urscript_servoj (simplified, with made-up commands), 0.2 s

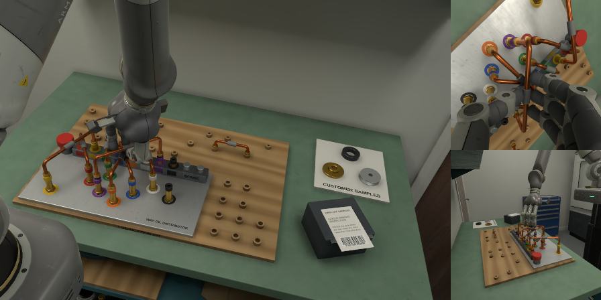R joints 32 31 25 131 36 13 -102, 519 20 142, 25 30 -92, 61 69 39, 8, tips 0 -15 176, 30 13 178, 0 16 178, -30 13 178. Torso joints 926. Base. Camera -120 -318 758, 75 13 -65, 26 -96 9
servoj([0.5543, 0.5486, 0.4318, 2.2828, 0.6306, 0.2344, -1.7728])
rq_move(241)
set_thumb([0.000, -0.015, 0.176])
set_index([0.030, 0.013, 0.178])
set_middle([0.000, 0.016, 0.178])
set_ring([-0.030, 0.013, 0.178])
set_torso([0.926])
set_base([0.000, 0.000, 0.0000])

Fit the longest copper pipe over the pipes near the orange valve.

servoj([0.5591, 0.5623, 0.4387, 2.2826, 0.6360, 0.2182, -1.7745])
rq_move(255)
set_thumb([0.000, -0.005, 0.172])
set_index([0.030, 0.009, 0.176])
set_middle([0.000, 0.012, 0.176])
set_ring([-0.030, 0.009, 0.176])
